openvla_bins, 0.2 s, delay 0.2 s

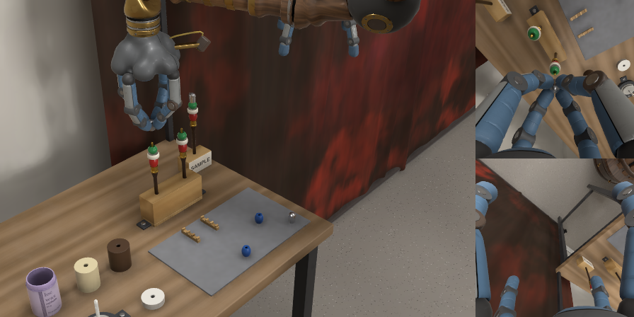R 184 -287 1488, 0 84 55, -73 37 -57, 195, tips 0 -110 179, 109 0 179, 0 109 179, -109 0 179. L -170 -78 1240, -1 84 55, 89 26 -39, 12, tips 0 16 179, 16 0 178, 0 -16 179, -16 0 179. Camera 852, 0 -84 -55

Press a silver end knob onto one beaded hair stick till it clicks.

128 128 128 128 128 128 255 128 128 128 128 128 128 128 128 128 128 128 128 128 136 133 128 128 128 0 128 128 128 128 128 128 128 128 128 128 128 128
